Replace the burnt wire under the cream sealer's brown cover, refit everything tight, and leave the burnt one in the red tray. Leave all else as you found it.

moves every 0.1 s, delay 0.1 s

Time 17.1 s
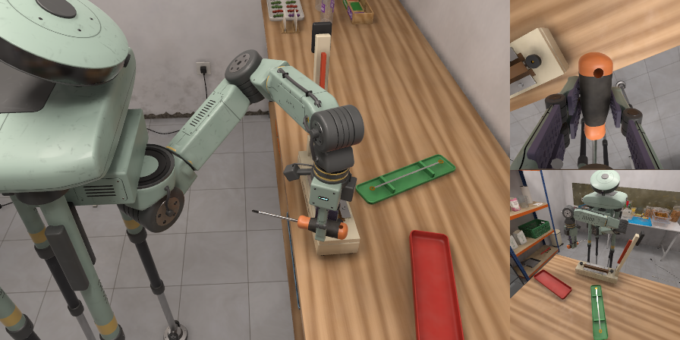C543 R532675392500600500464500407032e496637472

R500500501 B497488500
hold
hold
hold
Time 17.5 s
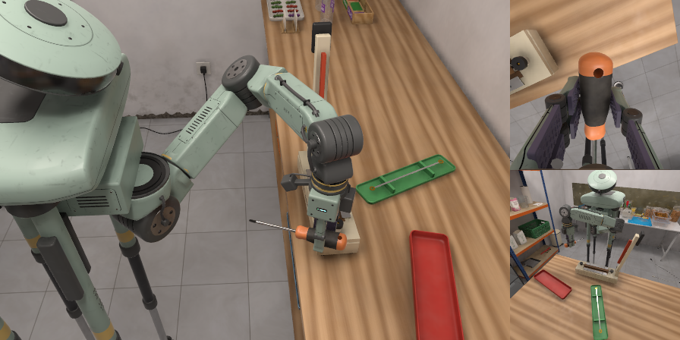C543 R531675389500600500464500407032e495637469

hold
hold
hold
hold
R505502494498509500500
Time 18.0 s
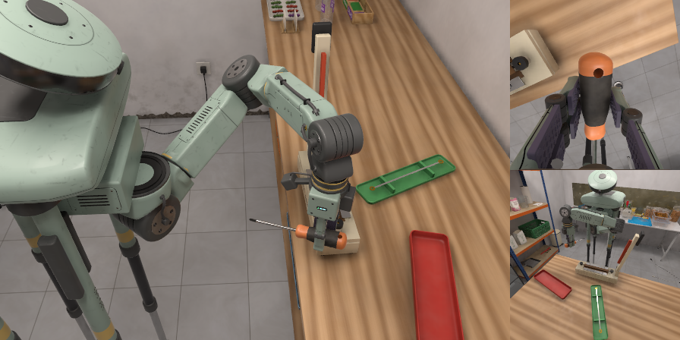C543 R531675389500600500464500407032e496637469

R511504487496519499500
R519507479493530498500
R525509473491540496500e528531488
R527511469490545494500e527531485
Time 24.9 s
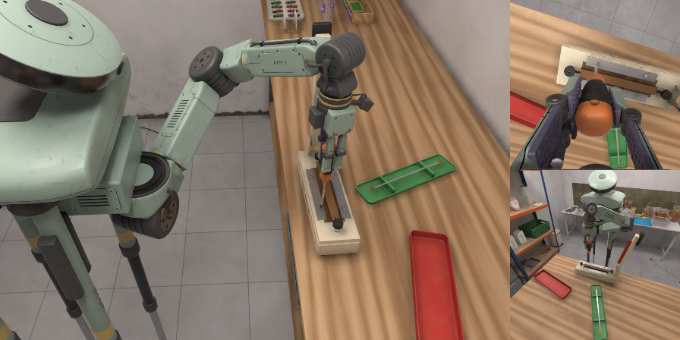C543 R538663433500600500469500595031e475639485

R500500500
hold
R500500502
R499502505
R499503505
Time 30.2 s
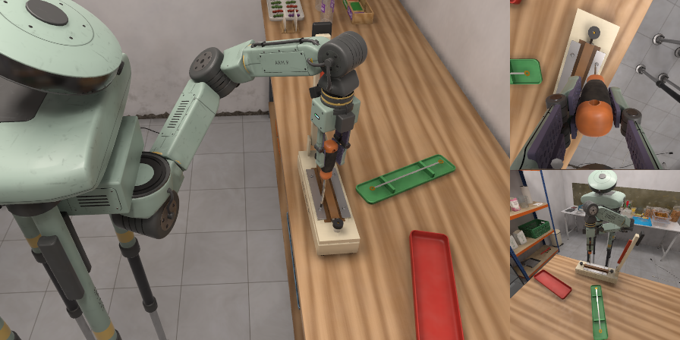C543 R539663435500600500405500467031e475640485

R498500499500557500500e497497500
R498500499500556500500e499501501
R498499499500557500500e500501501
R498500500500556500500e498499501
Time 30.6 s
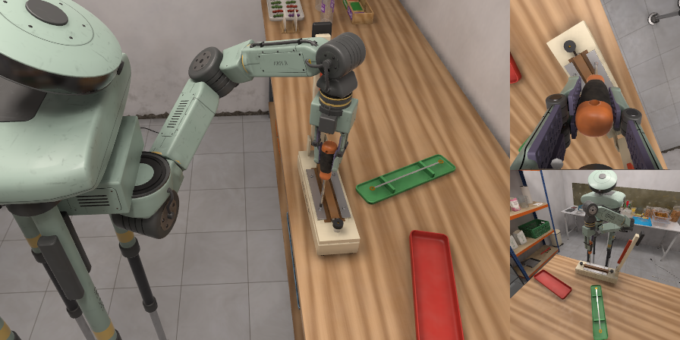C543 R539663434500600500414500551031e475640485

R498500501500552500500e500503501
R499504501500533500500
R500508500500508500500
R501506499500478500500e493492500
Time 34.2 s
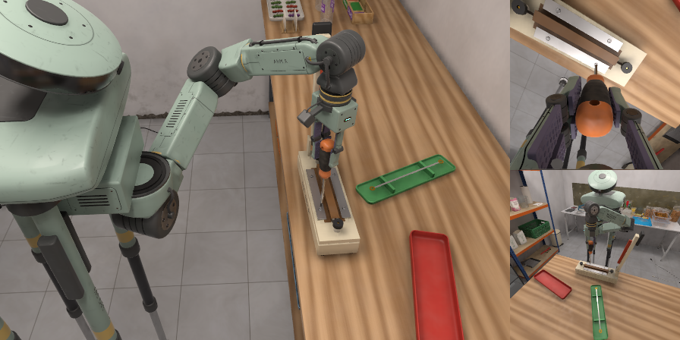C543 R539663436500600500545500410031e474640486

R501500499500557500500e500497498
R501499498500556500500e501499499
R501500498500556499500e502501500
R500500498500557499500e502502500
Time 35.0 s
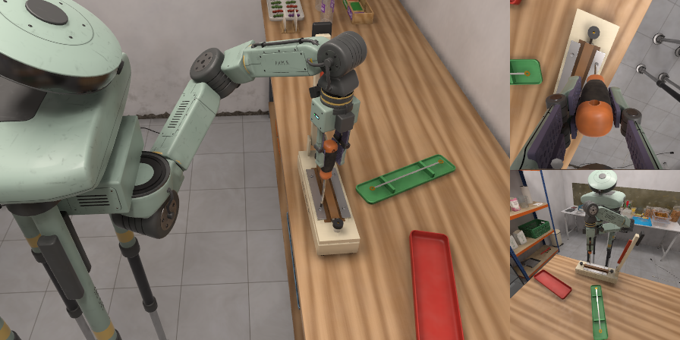C543 R539663435500600500405500468031e475641485

R499499500500557500500e500500500
R498500499500556500500e498498500
R498500499500555500500e499501501
R498500500500556500500e500502501
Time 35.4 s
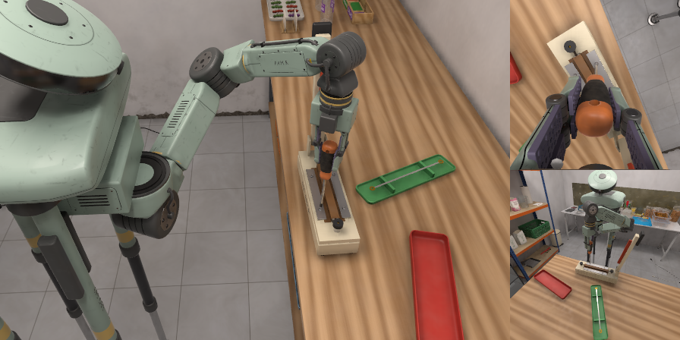C543 R539663434500600500414500551031e475640485

R498500501500554500500e496497500
R499499501500532500500e495494499
hold
hold
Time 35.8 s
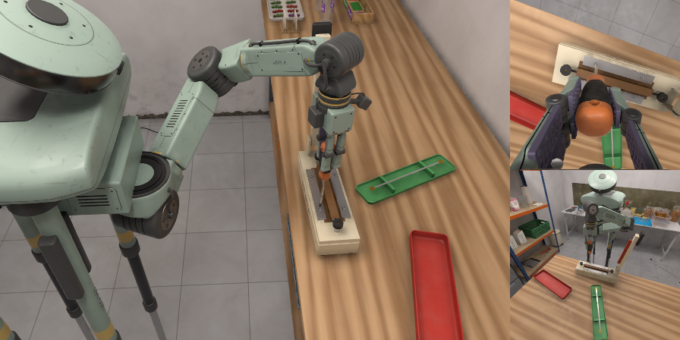C543 R538663434500600500467500594031e474640485

R500501500500500500500
hold
R500504500
R500508500500496500500
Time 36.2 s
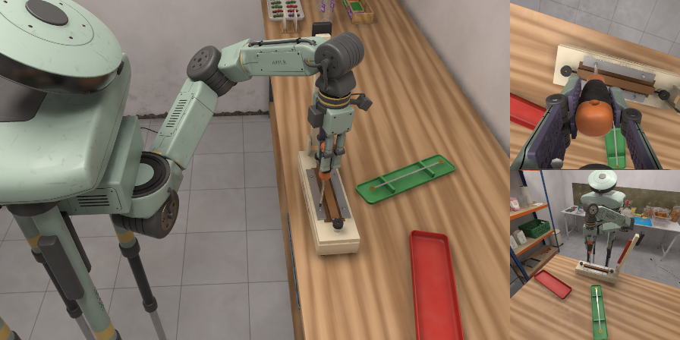C543 R538663434500600500468500595031e474640486

R501506500500477500500e492491499
R502502499500456500500e486478494
R502501499500446500500e488481494
R502501500500443500500e493489496
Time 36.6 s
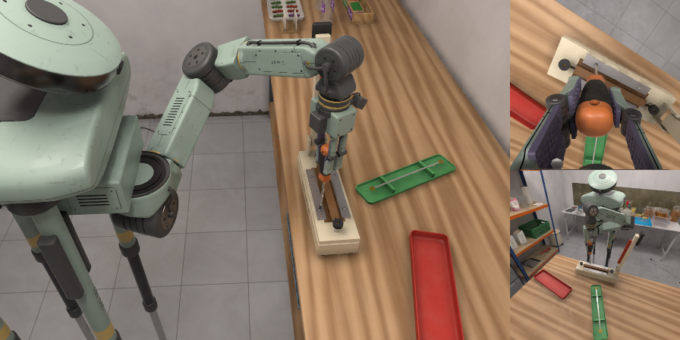C543 R538665434500600500438500579031e470636485

R502501500500444500500e499498499
R502501501500444500500e501502501
R502501501500443499500e499500500
R502501502500444499500e499501501
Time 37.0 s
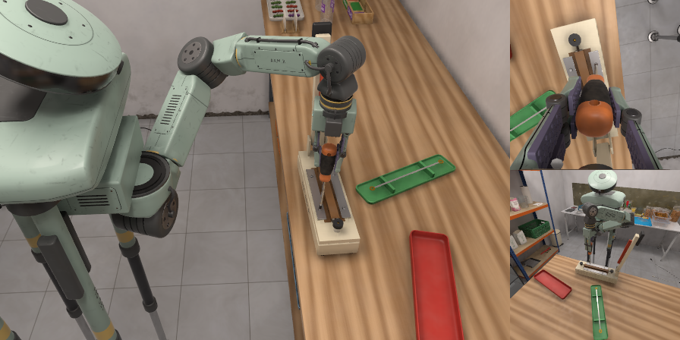C543 R539665434500600500400500505031e469633484

R501501502500443499500e501504502
R501501502500444499500e501504502
R501501502500443499500e498500501
R501501502500444499500e497499501
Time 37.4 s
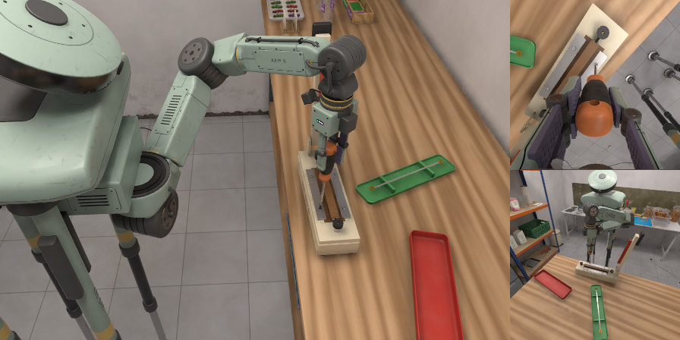C543 R539665435499600500432500427031e469633484

R500501502500443499500e498502502
R500501502500444499500e500505503
R499501502500444499500e498502502
R499501501501444499500e497500501
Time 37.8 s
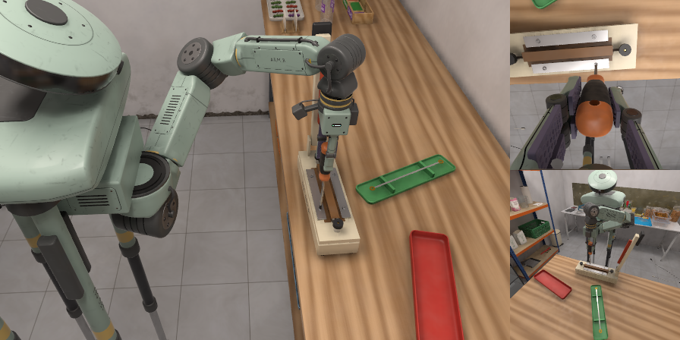C543 R539665436499600500510500400031e469634484

R499501501501443499500e498501501
R499501501501443500500e500503502
R499501501500444500500e498500501
R499501500501444499500e497499500
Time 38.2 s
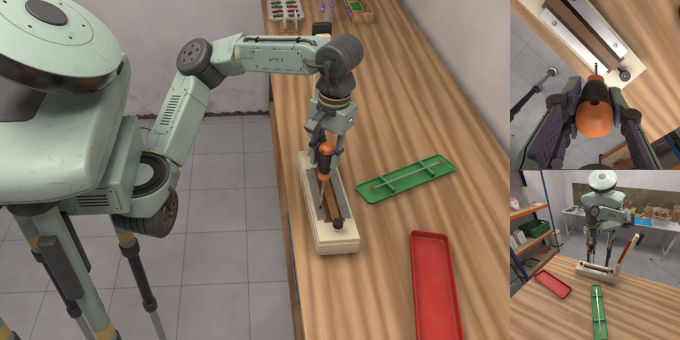C543 R538665436499600500582500442031e469634485

R499501499501443499500e499501501
R499501499501447500500e501502501
R500497500501468500500
R500494501501492500500
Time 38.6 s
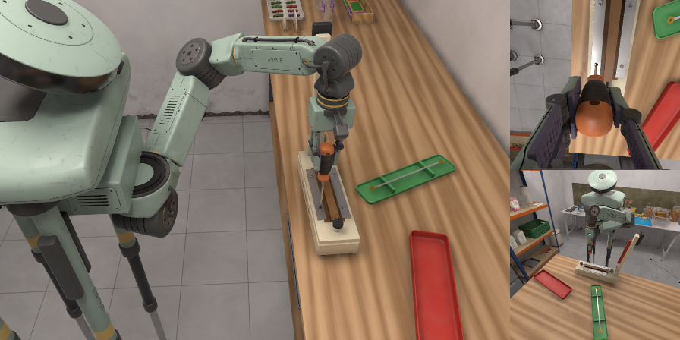C543 R538665435500600500598500522031e468634485

R500494501501522500500
R501496501500545500500
R502499501499554500500e515521505
R502500501500557500500e509511502
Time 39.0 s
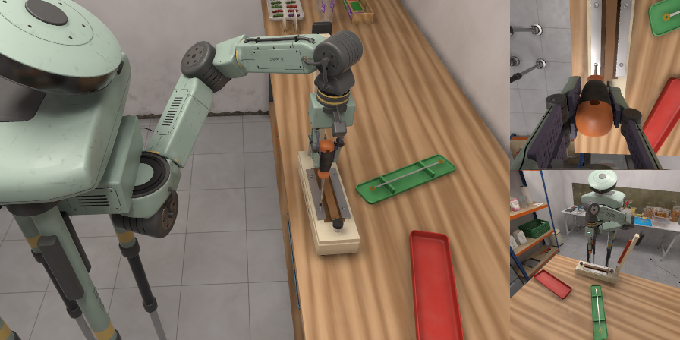C543 R538663436500600500599500487031e473640486

R502500500500557500500e503502500
R502499500500557500500e500497499
R502500500500556500500e501500499
R501500499500555500500e502500499
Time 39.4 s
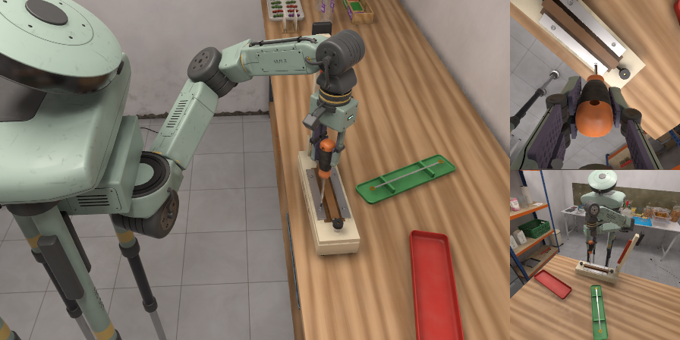C543 R539663436500600500555500416031e474641486

R501500498500557500500e500498499
R501499498500556500500e501499499
R501500499500556500500e502501499
R501500499500557500500e500498499
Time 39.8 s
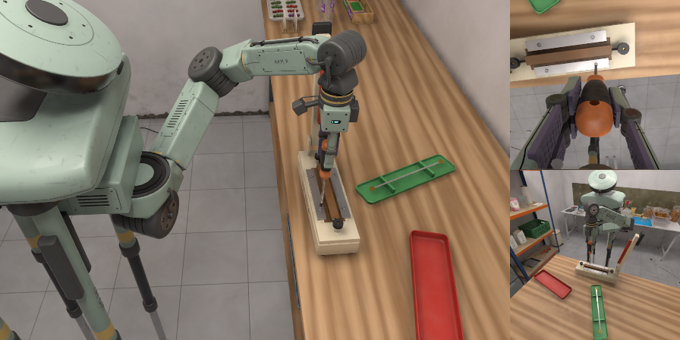C543 R539663435500600500472500404031e475641485

R500500498500556500500e499497499
R499499498500556499500e502501500
R499500498500557499500e502502500
R499500498500555500500e502501500
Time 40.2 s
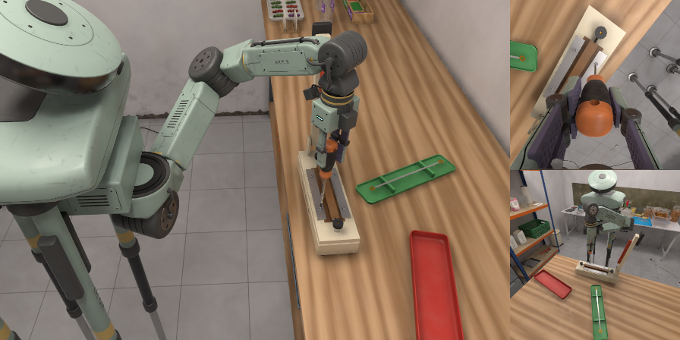C543 R539663435500600500414500449031e475640485

R499500498500557500500e502501500
R499500499500557500500e499499500
R498500500500557500500e498499500
R498499500500557500500e500502501
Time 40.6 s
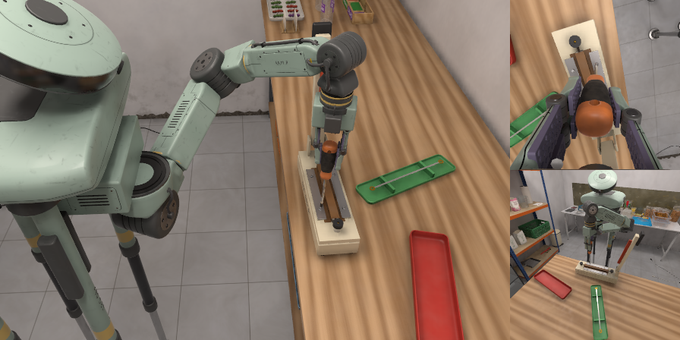C543 R539663434500600500405500531031e475641485

R498499500500556500500e498500501
R498501500500552500500e498500501
R499505500500533500500e495498501
R500508501500508500500e492495501
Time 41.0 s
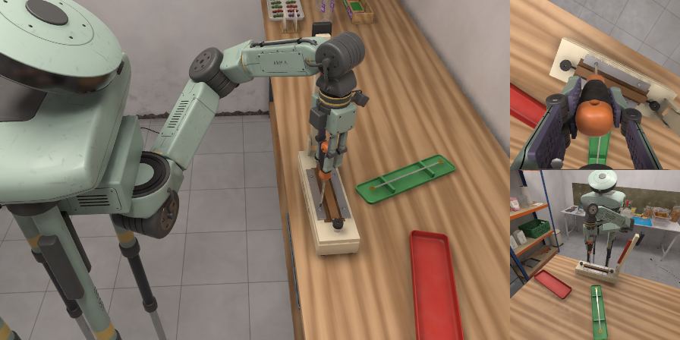C543 R538663434500600500465500594031e474641486

R501505500500478500500e490489498
R501501499500455500500e490485496
R502501499500445500500
R502501500500443500500e493488496
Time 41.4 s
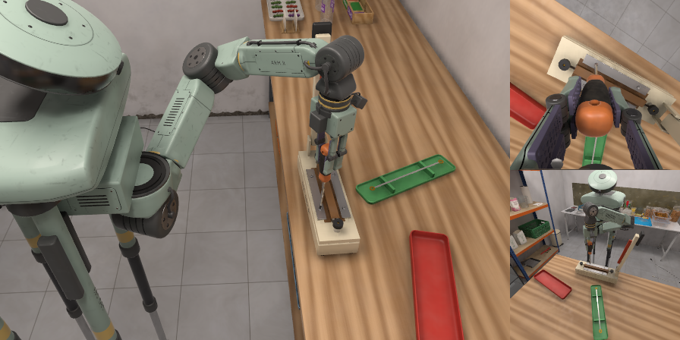C543 R538665434500600500438500578031e471636485

R502501500500443500500e497494498
R502501501500443500500e500500500
R502501501500443499500e500502501
R502501502500444499500e501503501
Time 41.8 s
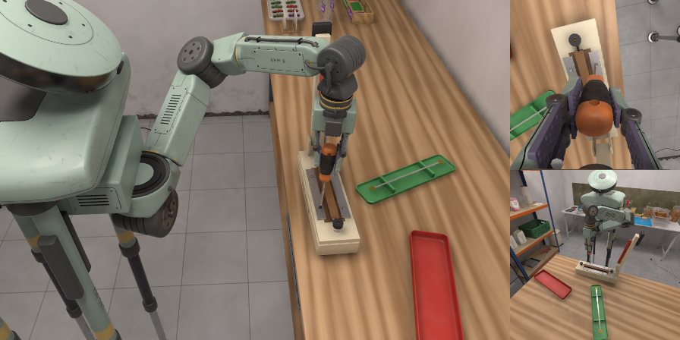C543 R539665434500600500400500504031e469633484

R502501502500443499500e500502501
R501501502500444499500e497499500
R501501502500444499500e498500501
R501501502500443499500e499502502
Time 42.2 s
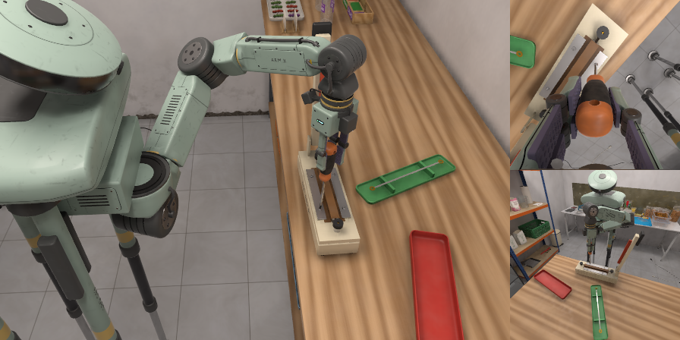C543 R539665435499600500431500428031e469633483

R500501502500444499500e500503502
R500501502500444499500e497501502
R499501502500443499500e498502502
R499501502500443499500e498502502
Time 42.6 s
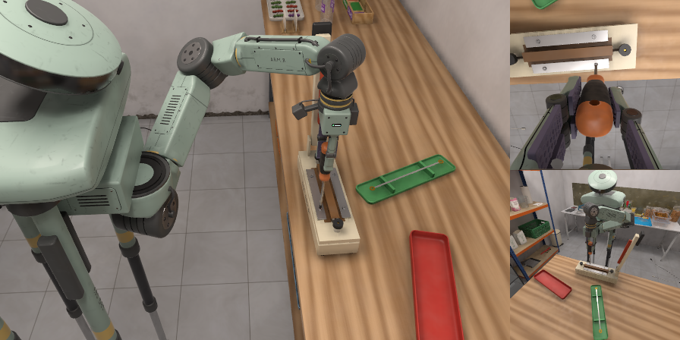C543 R539665436499600500510500400031e469633484

R499501501500444499500e499503502
R499501501501444500500e499501501
R499501500501445500500e499501501
R499501500501443500500e499500501
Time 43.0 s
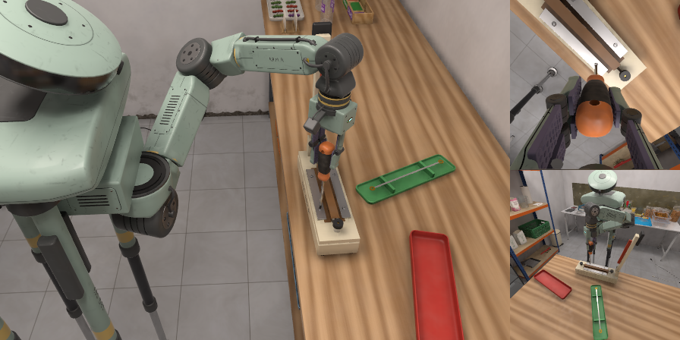C543 R538665436500600499587500451031e468634485

R499501500501443500500e500502501
R499501499501446500500e499500500
R499501500501467500500
R500501500501488500500
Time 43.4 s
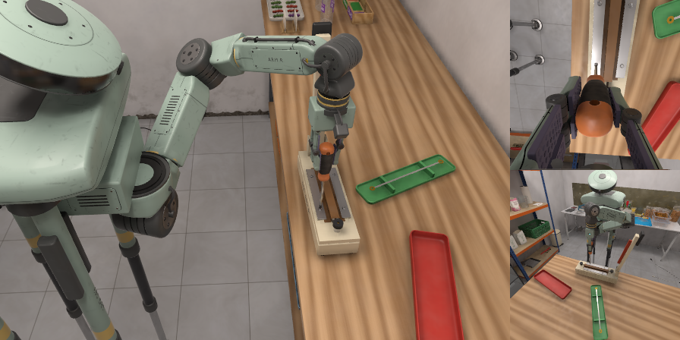C543 R538665436500600499598500521031e468634485

hold
hold
R500497501
R500494501501505499500
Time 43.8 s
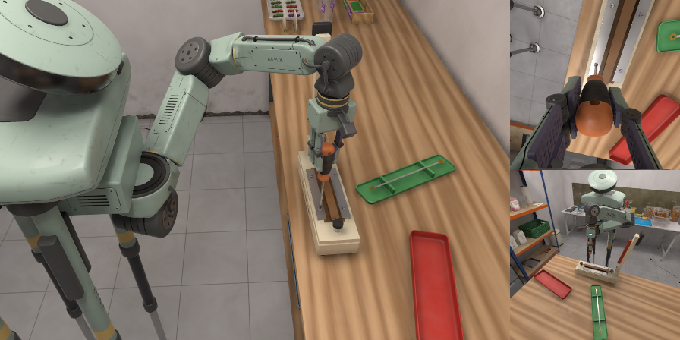C543 R538665435500600500595501532031e468633484

R500494501501524499500
R501496501500545500500
R502499501500555501500e515518504
R503500501500557501500e509509501
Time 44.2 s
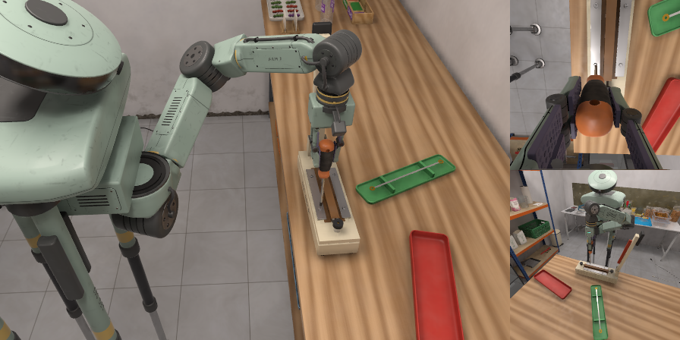C543 R538663436500600500600500497031e471638486

R502500500500555500500e502501500
R502500500500556500500e503503500
R502500500500557500500e504504500
R502500499500557500500e501499499
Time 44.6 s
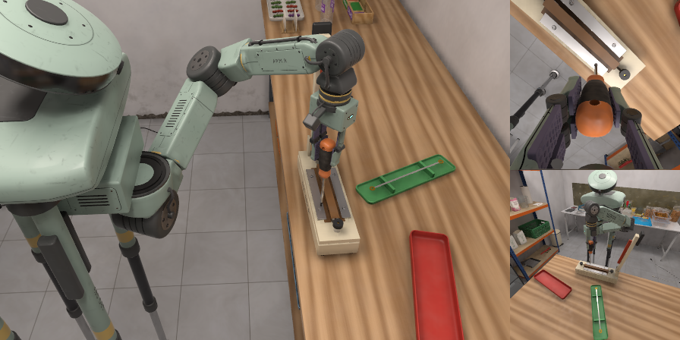C543 R539663436500600500564500423031e474640486

R501499498500556500500e500497499
R501499498500557500500e502500499
R501500498500556500500e501500499
R500500498500556500500e499498499
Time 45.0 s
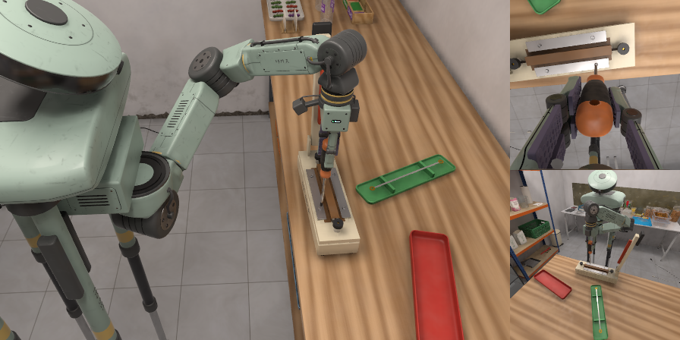C543 R539663436500600500483500402031e475640485

R500500498500558500500e501500500
R500500498500558500500e501500500
R499500498500557500500e501501500
R498499498500556500500e502504501
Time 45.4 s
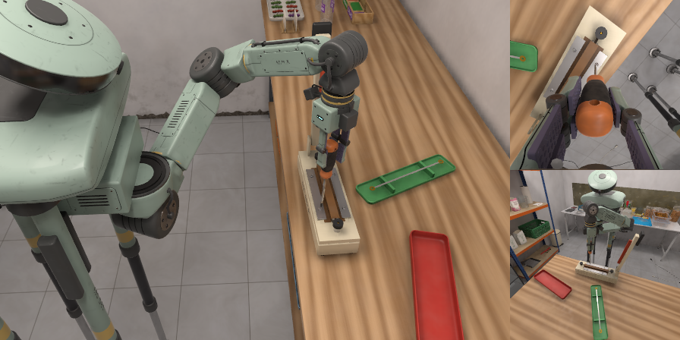C543 R540663435500600500414500449031e475640485

R499499499500556500500e500500500
R499500499500556500500e497497500
R498500499500557500500e499501501
R498500500500556499500e499502501
